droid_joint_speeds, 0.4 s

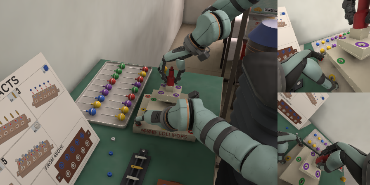R joints 37 26 -61 123 66 -147 149, 359 -73 949, 0 0 -100, 95 -32 0, 17, tips 12 26 104, 20 54 105, 6 57 105. L joints 22 28 -54 96 32 -42 72, 398 4 834, -8 -54 -84, -98 20 -4, 81, tips 15 7 103, 20 -88 105, 5 -90 105. Torso joints 355. Base. Camera 403 713 1398, 6 -84 -54, -100 -8 2

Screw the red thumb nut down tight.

[0.37, 0.68, -0.37, 0.23, -0.63, 1.90, -1.75, 0.72, -0.011, -0.034, 0.009, 0.003, 0.016, 0.003, 0.002, 0.019, 0.005, 0.00, 0.00, 0.00, 0.00, 0.00, 0.00, 0.00, 0.01, 0.000, 0.000, 0.000, 0.000, 0.000, 0.000, 0.000, 0.000, 0.000, 0.000, 0.000, 0.000, 0.000]
